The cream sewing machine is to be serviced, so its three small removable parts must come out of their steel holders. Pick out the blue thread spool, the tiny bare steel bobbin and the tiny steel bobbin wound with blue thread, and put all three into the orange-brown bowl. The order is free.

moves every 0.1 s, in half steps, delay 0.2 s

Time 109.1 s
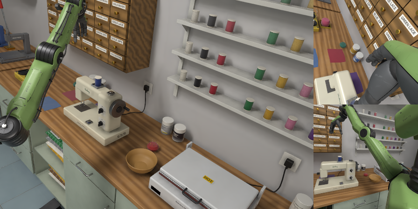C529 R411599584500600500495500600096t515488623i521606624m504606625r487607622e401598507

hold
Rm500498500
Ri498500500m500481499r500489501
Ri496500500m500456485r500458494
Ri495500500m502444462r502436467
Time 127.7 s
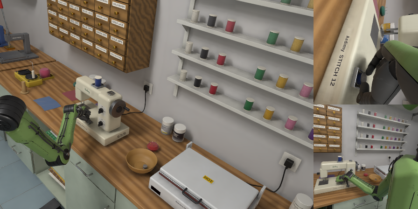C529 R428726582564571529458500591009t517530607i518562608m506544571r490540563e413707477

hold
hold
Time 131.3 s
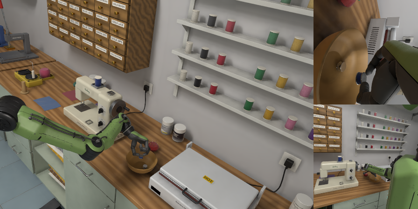C529 R511724506520567428594507532008t518530607i518562608m506544568r490541560e453680464

hold
hold
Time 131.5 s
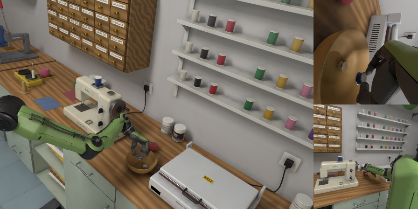C529 R511724506517567428595507529008t518530607i518562608m506544568r490541560e453680465

R498514502500492500500
R498532502500484500500
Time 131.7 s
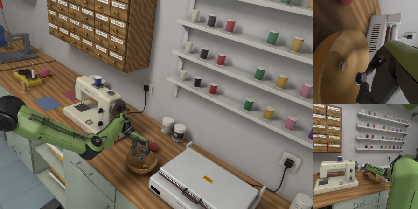C529 R511725506517567428595507530008t518530607i518562608m506544568r490541560e453680465

R498544500500478500500
R498548500500472500500
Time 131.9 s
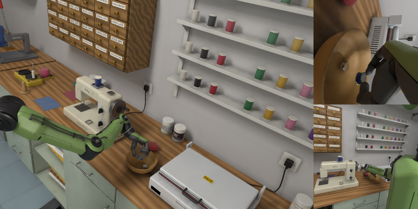C529 R511727507520567429594507533008t518530607i518562608m506544568r490541560e453680464

R496546503500472500500
R496538503502476500500
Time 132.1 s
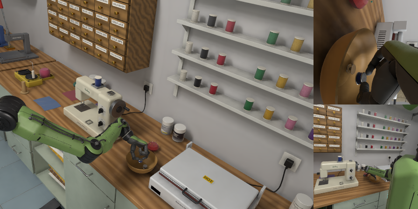C529 R511732507527567431591507542008t518530607i518562608m506544568r490541560e452682462

R498526502502482500500
R498514502500488500500t500501499i500497498r500500501
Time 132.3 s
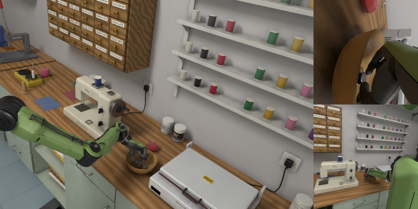C529 R511736507534567434586507551008t518530607i518562608m506544568r490541560e452683458

R500506500500494500500t500501500i500499500r500500501
R500502500t500499500i500501500r500500499
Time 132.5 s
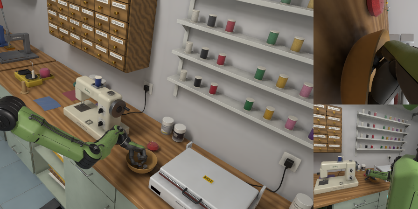C529 R511739507538567436583507556008t518530607i518562608m506544568r490541560e452684456

Rt500497500i500502500r500500499
Ri500503500
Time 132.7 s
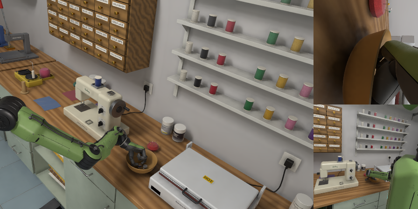C529 R511739507539567437582507557008t518530607i518562608m506544568r490541560e452684455

Ri500503500m500500503r500500503
Rm500500504r500499505
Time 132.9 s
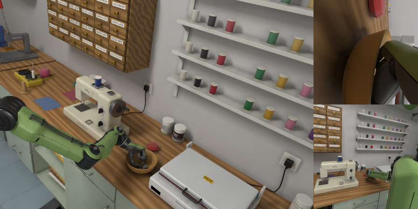C529 R511739507539567437582507557011t518528607i518564608m506544568r490541559e452684455

Rt500501500m500500505r500499505
Rr500500504
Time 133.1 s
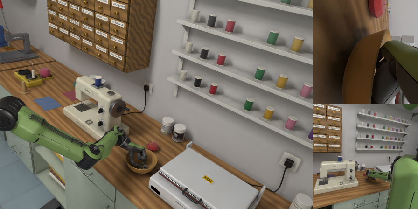C529 R511739507539567437582507557013t518527607i518566608m506543569r490541561e452684455

Rt500501499m500500502r500500502
Rm500500501
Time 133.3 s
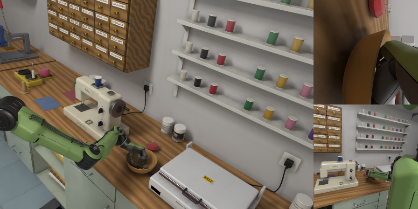C529 R511739507539567437582507557013t518527607i518566608m506543572r490540564e452684455

hold
R500490500500506500500
R498478502500514500500
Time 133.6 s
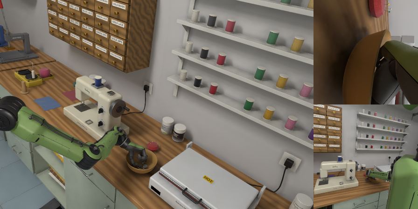C529 R511739507539567437582507557012t518528606i518566608m506543574r490540566e452684455

R493462505498510498500
R481448511495498497500t499496500i499504499
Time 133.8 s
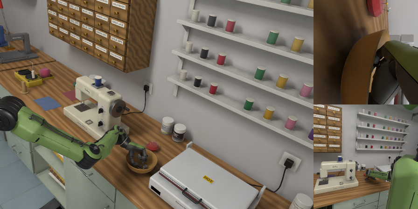C529 R511738507537567436583507555012t518528606i518566608m506543574r490540566e452684456

R460434520493486495500t498488502i498512499
R443426527491476493500i498513501
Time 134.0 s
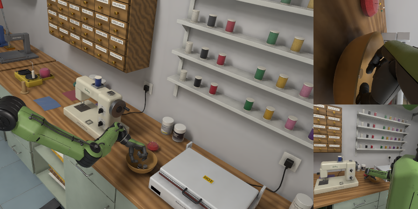C529 R510733508536566434585506552012t518528606i518566608m506543574r490540566e452683457

R430426531493472495500t499490502
R422432532493470497500
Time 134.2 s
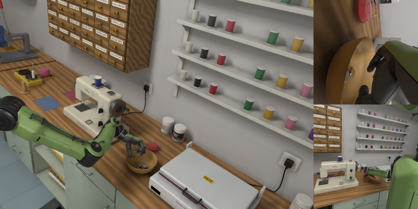C529 R505726511542564435581506558023t516521607i516573608m506543574r490540566e454681456

R418438530496468499500
R415442529498470500500
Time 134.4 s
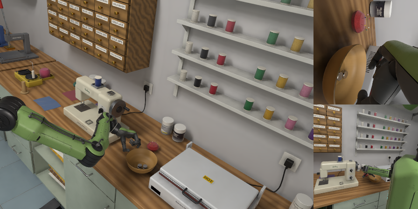C529 R497718514550561439574506567031t516516608i516579609m506543574r490540566e455679454

R413444529498470502500
R413444529501468504500
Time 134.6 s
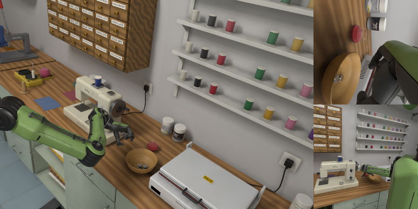C529 R489711518558560445566506575032t516514608i516580609m506543574r490540566e456678453

R416444531501466504500
R416444533503464504500
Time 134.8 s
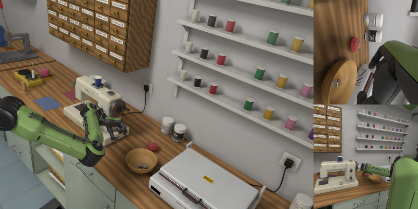C529 R480705521563561452556507582033t516514608i516580609m506543574r490540566e456678454

R419444538503464506500
R425442543505466505500
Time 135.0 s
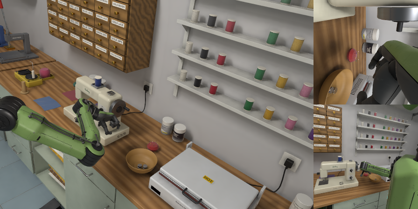C529 R471699525568562461545507589033t516514608i516580609m506543574r490540566e455680455

R431442551505466505500
R437442556505466503500
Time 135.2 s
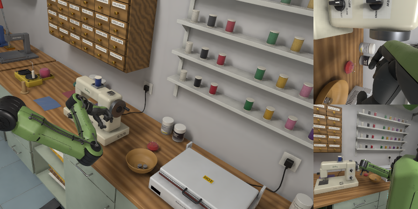C529 R462693530572564471532506594033t516514608i516580609m506543574r490540566e453682458

R442440561507468503500
R447440566507470503500
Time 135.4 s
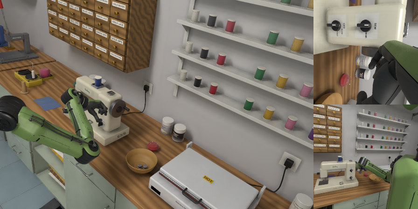C529 R455686536574565482520505598033t516514608i516580609m506543574r490540566e449686464

R454442569505472503500
R458442573504474501500
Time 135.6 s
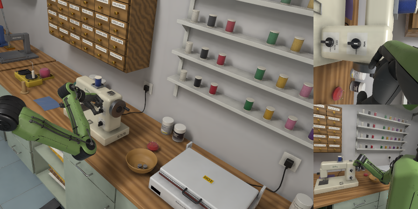C529 R449680543574566493508503600033t516514608i516580609m506543574r490540566e444688472

R461442577504474501500
R463444578504476501500
